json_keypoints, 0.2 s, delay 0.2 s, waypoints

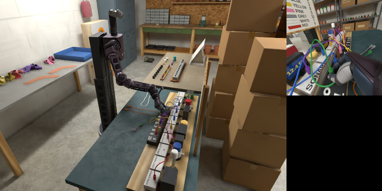R 569 -467 61, 74 -10 -66, -18 -98 -5, 4, tips 13 28 104, 13 50 106, 6 38 53, -9 36 47, -18 35 43. Base. Camera 600 -1607 838, -15 85 -50, 99 17 -2
{"arm": {"points": [479.7, -455.4, 140.5, 570.8, -455.7, 61.4, 566.5, -479.2, 60.2], "thumb": [13.3, 27.7, 104.1], "index": [13.1, 50.4, 105.8], "middle": [5.6, 38.0, 53.2], "ring": [-8.9, 35.7, 47.1], "little": [-18.4, 34.6, 42.8]}, "base": [0.0, 0.0, 0.000]}

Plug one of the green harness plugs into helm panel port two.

{"arm": {"points": [480.2, -455.7, 139.5, 572.4, -449.3, 60.7, 565.6, -486.5, 58.8], "thumb": [14.0, 18.8, 104.0], "index": [13.2, 59.8, 105.8], "middle": [5.6, 37.5, 56.7], "ring": [-8.4, 33.7, 51.2], "little": [-17.4, 33.1, 45.8]}, "base": [-0.5, 0.2, 0.000]}
